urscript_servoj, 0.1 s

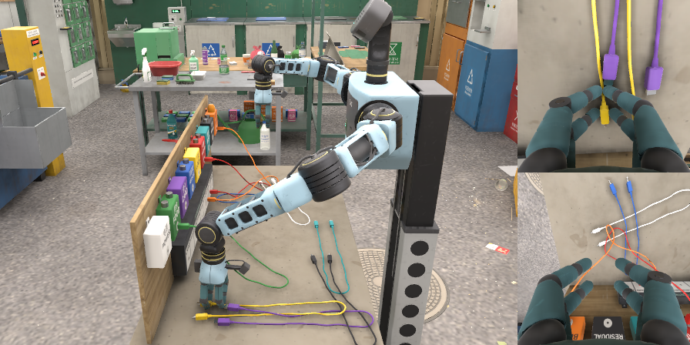R joints 95 79 -83 119 -84 99 130, 402 -325 1117, 1 0 -100, -1 100 0, 31, tips 19 -24 131, 19 23 131, -19 23 131, -19 -24 131. L joints 84 58 -117 73 -83 57 99, 501 415 865, 2 0 -100, 9 100 0, 0, tips 18 6 131, 19 -10 131, -19 -13 131, -19 15 131. Torso joints 785. Base. Camera 333 1379 1657, 5 -91 -40, -100 -5 -1
servoj([1.6497, 1.3716, -1.4449, 2.0733, -1.4689, 1.7302, 2.2747]) # right
rq_move(185) # right
set_thumb([0.019, -0.024, 0.131]) # right
set_index([0.019, 0.023, 0.131]) # right
set_middle([-0.019, 0.023, 0.131]) # right
set_ring([-0.019, -0.024, 0.131]) # right
servoj([1.4689, 1.0066, -2.0466, 1.2805, -1.4547, 0.9940, 1.7325]) # left
rq_move(255) # left
set_thumb([0.018, 0.006, 0.131]) # left
set_index([0.019, -0.010, 0.131]) # left
set_middle([-0.019, -0.013, 0.131]) # left
set_ring([-0.019, 0.015, 0.131]) # left
set_torso([0.785])
set_base([0.000, 0.000, 0.0000])

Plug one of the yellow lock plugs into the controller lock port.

servoj([1.6497, 1.3706, -1.4449, 2.0724, -1.4689, 1.7305, 2.2747]) # right
rq_move(184) # right
set_index([0.019, 0.024, 0.131]) # right
set_ring([-0.019, -0.023, 0.131]) # right
servoj([1.4667, 1.0055, -2.0464, 1.2781, -1.4533, 0.9913, 1.7313]) # left
set_thumb([0.018, 0.001, 0.131]) # left
set_index([0.019, -0.005, 0.131]) # left
set_middle([-0.019, -0.013, 0.130]) # left
set_ring([-0.019, 0.016, 0.131]) # left
set_base([0.000, 0.000, 0.0003])
